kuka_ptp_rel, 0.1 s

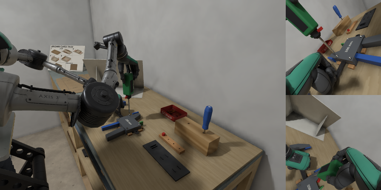R joints 68 8 -54 85 42 -85 25, 543 76 251, 2 -3 -100, 84 54 0, 36, tips 15 21 124, 21 71 125, 4 71 125, -13 71 121, -27 66 109. L joints 62 57 -89 102 41 -19 32, 515 133 41, 23 -17 -96, -75 60 -28, 0, tips 21 -44 81, 17 -50 125, 6 -43 74, -10 -40 66, -22 -38 59. Torso joints 340. Base. Camera 190 -629 508, 49 77 -40, 84 -53 0

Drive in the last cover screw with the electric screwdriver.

R: PTP_REL {A1 -0.23, A2 0.06, A3 -0.09, A4 -0.05, A5 -0.13, A6 0.26, A7 -0.05}
R: GRIP(20.6)
